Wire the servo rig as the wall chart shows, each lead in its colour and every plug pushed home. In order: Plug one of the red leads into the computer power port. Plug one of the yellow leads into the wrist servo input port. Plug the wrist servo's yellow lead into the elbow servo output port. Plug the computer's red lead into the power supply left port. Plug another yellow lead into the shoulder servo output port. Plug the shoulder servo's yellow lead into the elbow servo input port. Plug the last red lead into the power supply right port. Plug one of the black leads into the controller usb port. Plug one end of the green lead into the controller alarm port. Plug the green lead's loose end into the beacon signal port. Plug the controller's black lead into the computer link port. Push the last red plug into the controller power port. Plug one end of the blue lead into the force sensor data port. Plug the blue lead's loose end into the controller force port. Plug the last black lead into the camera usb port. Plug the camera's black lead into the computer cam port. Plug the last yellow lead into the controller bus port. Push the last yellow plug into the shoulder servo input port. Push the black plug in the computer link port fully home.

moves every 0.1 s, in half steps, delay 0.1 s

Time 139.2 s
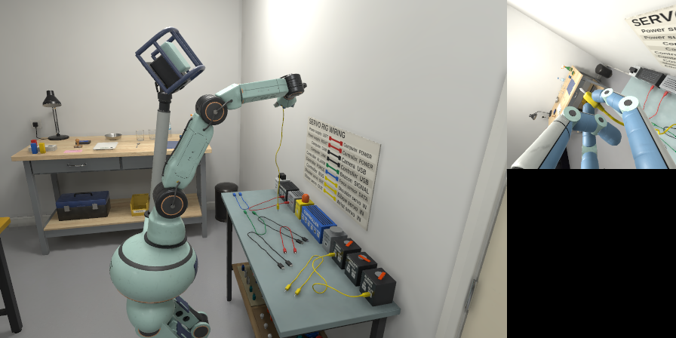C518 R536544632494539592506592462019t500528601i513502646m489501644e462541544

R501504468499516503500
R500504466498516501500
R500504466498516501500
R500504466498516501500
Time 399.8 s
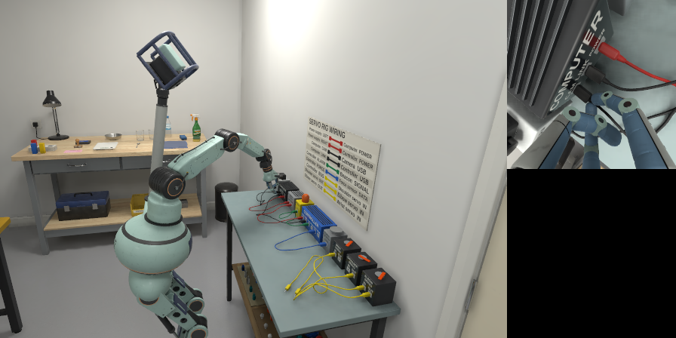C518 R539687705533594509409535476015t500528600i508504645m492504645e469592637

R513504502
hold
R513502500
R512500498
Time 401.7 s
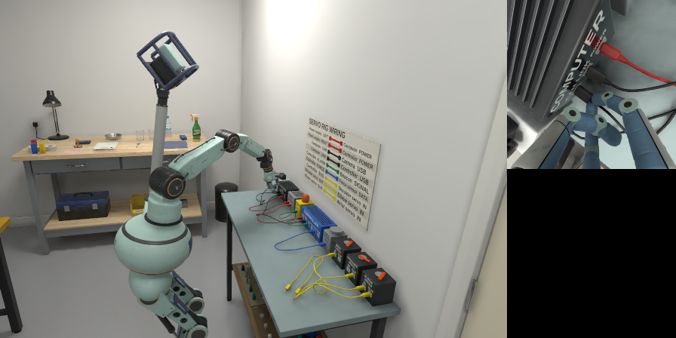C518 R539688705533594509409534476015t500528600i508505645m493504645e469593637

R499500498
hold
hold
hold
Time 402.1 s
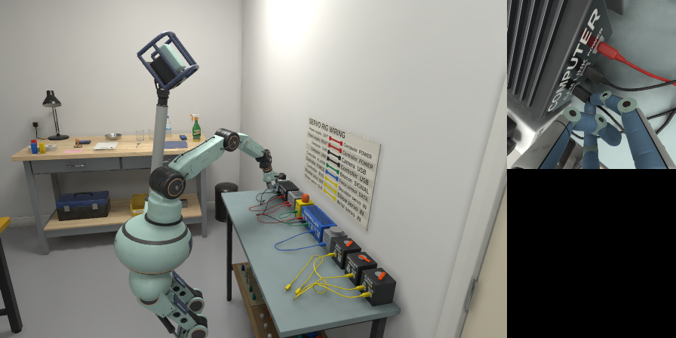C518 R538688704534594509409535477013t500528600i508502644m492502645e469592637

R504498500i501502498m499501498
Ri508505499m492505499
Ri508505499m492505499
Rt500500501i508505499m492505499
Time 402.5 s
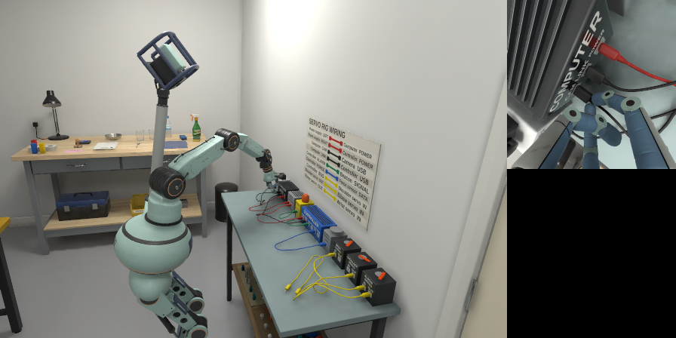C518 R539687705534594509409535477019t500528600i511505643m489504643e469592637

Rt500500502i507505502m493505502
Ri504503503m496504503
Rm499502503
Rt500500501i499501502
hold
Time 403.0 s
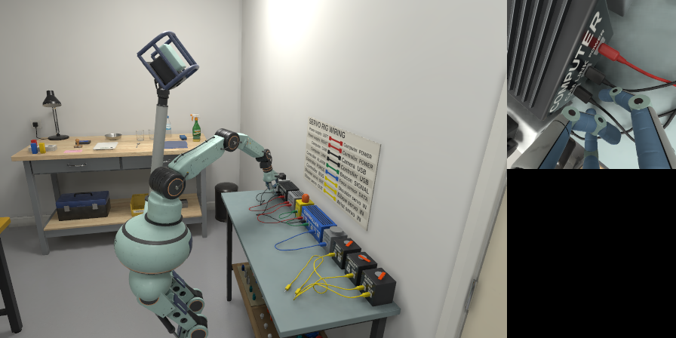C518 R539687704534594509409535477032t500528602i519510645m481510646e469592637

hold
R491474491
R483450475498504501500
R488454443496516505500m500501500
R501476411492524506500
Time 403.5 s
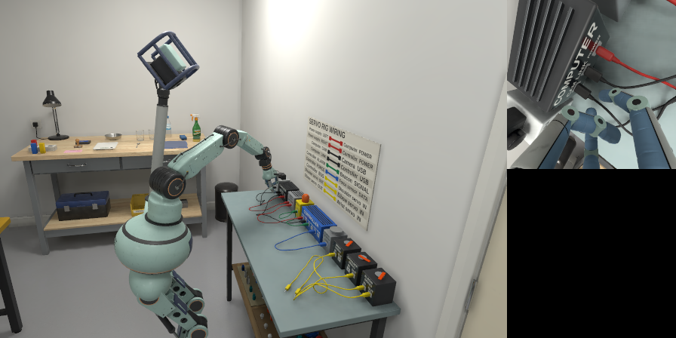C518 R537682702534594508409535478031t500528603i518511646m482510646e467586635

R508486399490528507500
R507488397490530507500
R507490397490532507500
R507490397490532507500
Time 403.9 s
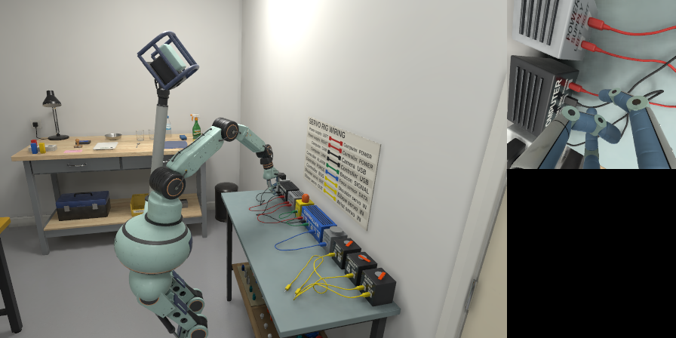C518 R537678681530595497405530495031t500528603i518511646m482511646e468576626

R509492396491532505500
R508496394491532505500
R507496393491532505500
R508498394490534503500
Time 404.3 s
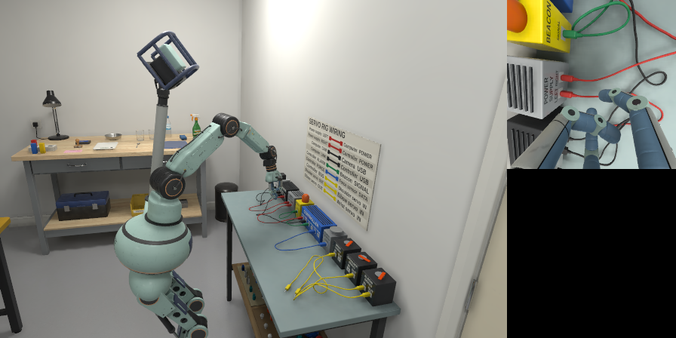C518 R538676658524596485405527517031t500528603i518511646m482511646e469569618

R506500395490534503500
R507500397490534503500
R507500397491534500500
R506500395491534500500
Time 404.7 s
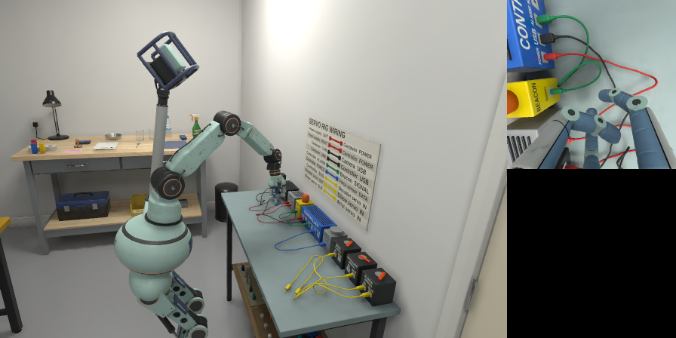C518 R540676634517595473412526539031t500528602i518511646m482511646e471566610

R506498395491534500500
R509500396491534500500
R509502396490536498500
R508500399490536498500
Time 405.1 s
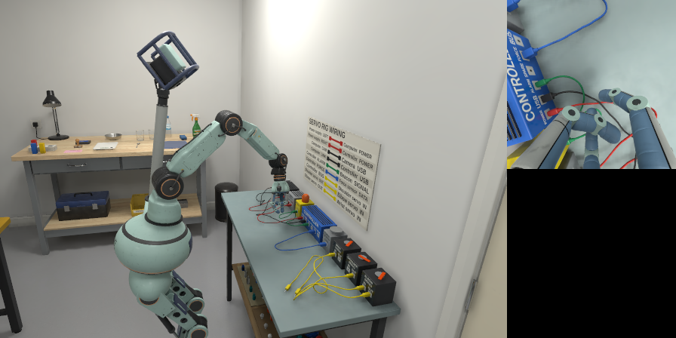C518 R541676610509593464425529559031t500528603i518511646m482511646e474564601

R506500400492536497500
R506500400491536496500
R507500401491534496500
R507500401491534496500
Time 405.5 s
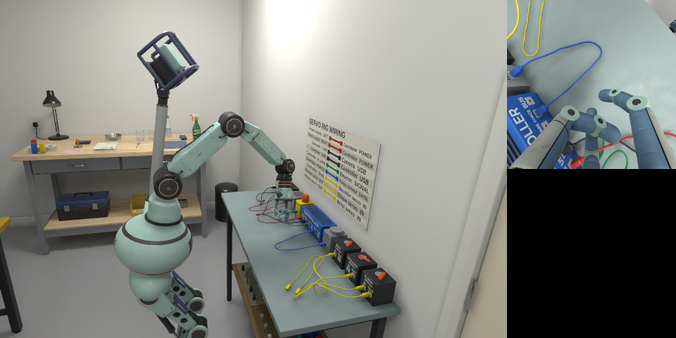C518 R542675588500591458444535575031t500528602i518511646m482511646e477564593

R507500401491534496500
R507500401490534494500
R507500401492536493500
R506500404492534493500
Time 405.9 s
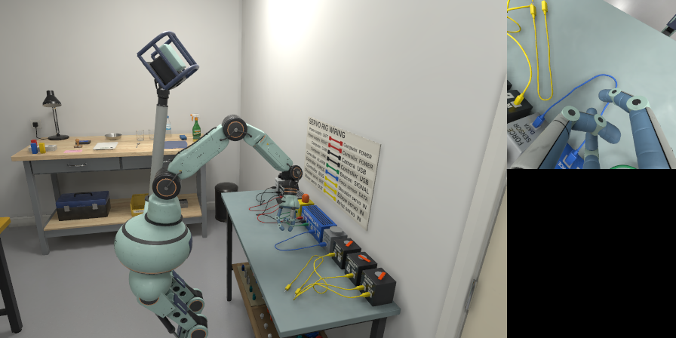C518 R543675565491588453467542585031t500528603i518511646m482511646e481566585

R506504404489534492500
R506506404489534492500
R506510404489534492500
R507514406489532492500
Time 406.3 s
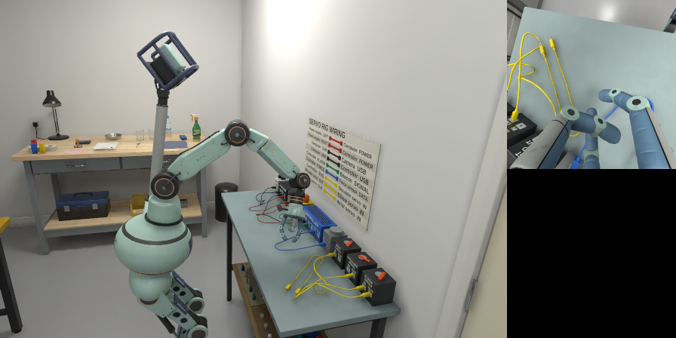C518 R544676544483585451493549587031t500528603i518511646m482511646e485570575

R507520406488532490500
R507524406488532490500
R506528409488532490500
R505530414488530490500
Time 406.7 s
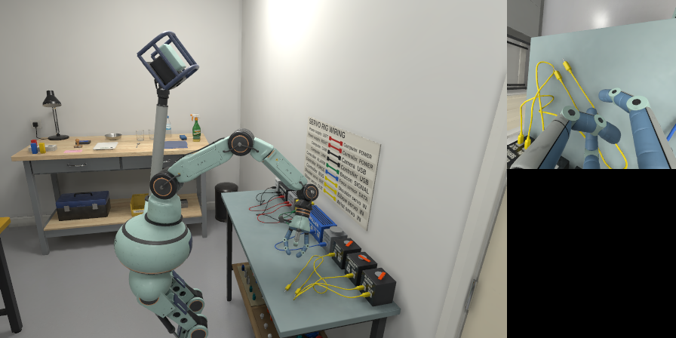C518 R545680523475583449518555581031t500528602i518511646m482511646e490578565

R505528427491526491500
R505524441492520493500
R504518455493514495500
R502512470495510496500
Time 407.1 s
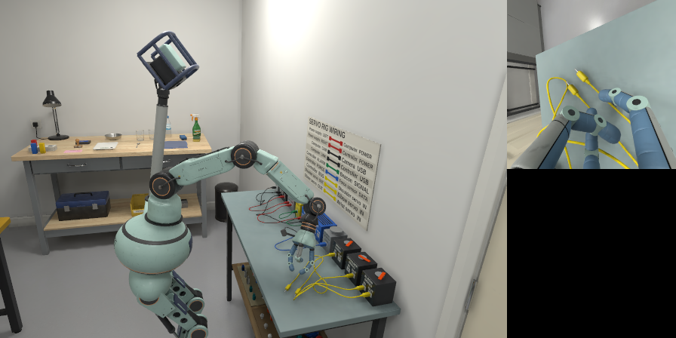C518 R546686506470581449537559572031t500528603i518511646m482511646e494588556

R501506484
hold
hold
hold
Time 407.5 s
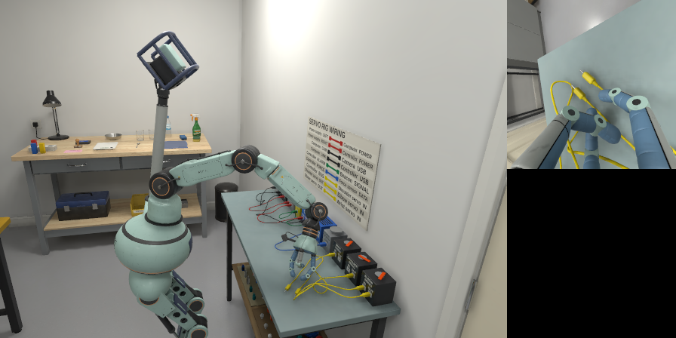C518 R546688502469580449542560569031t500528602i518511646m482511646e495591554

Ri497498500m503498500
hold
hold
hold
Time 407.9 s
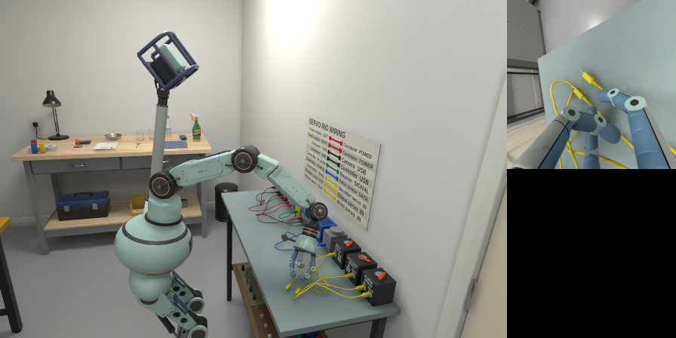C518 R546688502469580449542560569027t500528603i516509646m484509646e495591554

hold
hold
hold
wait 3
R480500488500502500500
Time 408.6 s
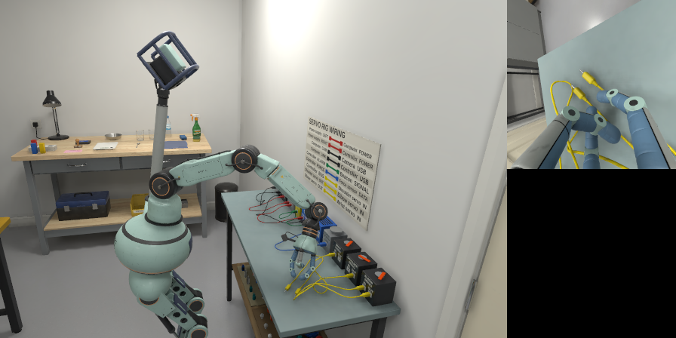C518 R546688502469580449542560569026t500528603i515509646m485509646e495591554

R462502479500504500500
R466512482499504498500
R478522489
R490524494
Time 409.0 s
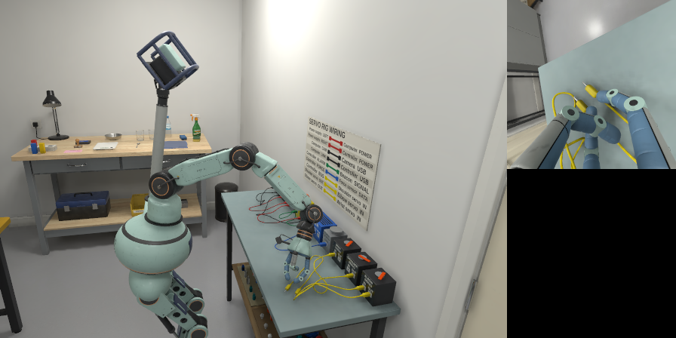C518 R539690498469580449544560568026t500528603i515509646m485509646e493587552

R498518496
R500510500
hold
hold
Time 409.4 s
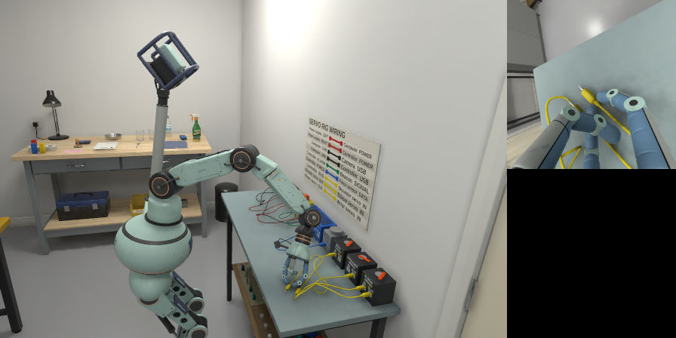C518 R539693498468580449544560567026t500528603i515509646m485509646e494589552

hold
hold
R500502500
R500504500
R500506500
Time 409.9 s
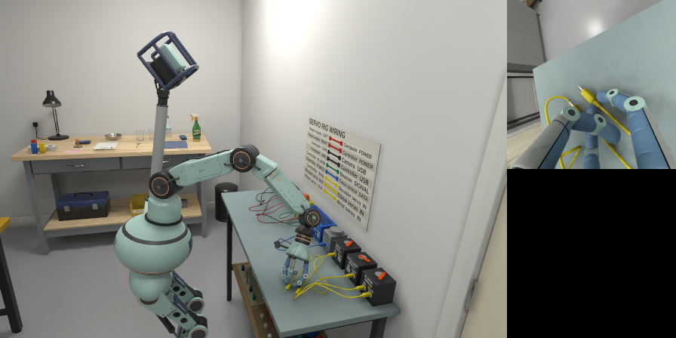C518 R539693498468580449544560567026t500528603i515509646m485509646e494589552

R500506500
R500506500
Ri500502501m501501501
Ri500503502m501502502
R499504498i500505502m501504502
Ri500506502m500505502
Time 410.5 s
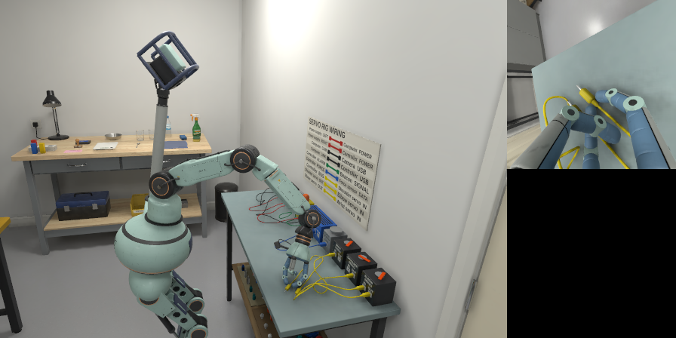C518 R539694498469580449544560567025t500528603i515507646m486507647e494590552

Ri500508502m499507502
Ri490500500m509499500
Ri482492491m518491490
R499508498i485493491m516492490
Ri491497494m511496493
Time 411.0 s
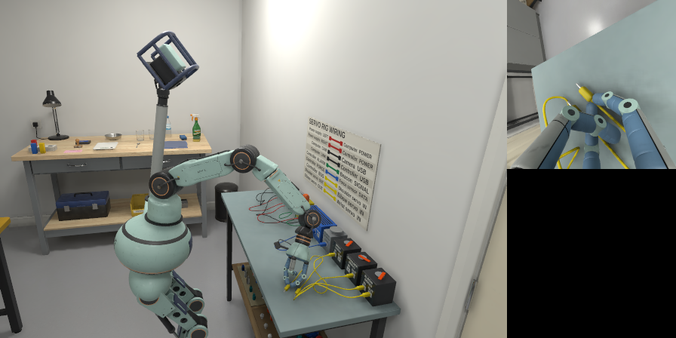C518 R539694498468580449544560567015t500528602i508504645m492504645e494590552

Ri492501497m509501496
hold
Rt500500499
hold
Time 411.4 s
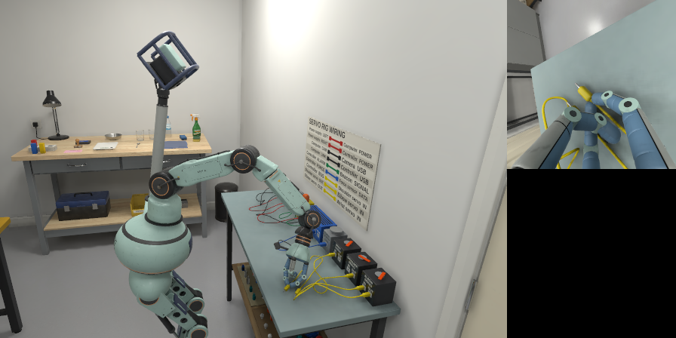C518 R539695498468580449544560567015t500528603i509504645m492503645e494590552

hold
hold
Ri485492490m514493490
Ri484492489
Rt500500501i485493490
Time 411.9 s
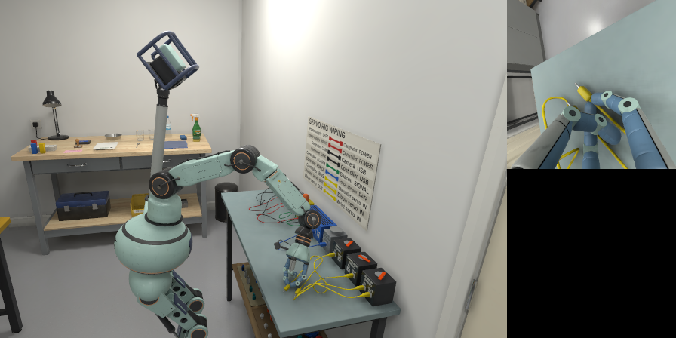C518 R539695498468580449544560567014t500528602i508501644m492501644e494590552

Ri486498492m514498492
Ri487499493m514500492
hold
Rt500500498
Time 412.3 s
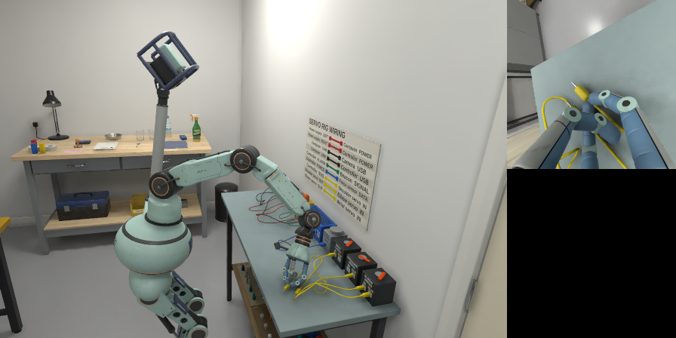C518 R539695498468580449544560567014t500528603i508499643m492499643e494590552

hold
hold
hold
R501476506500492500500
R504450512500484500500
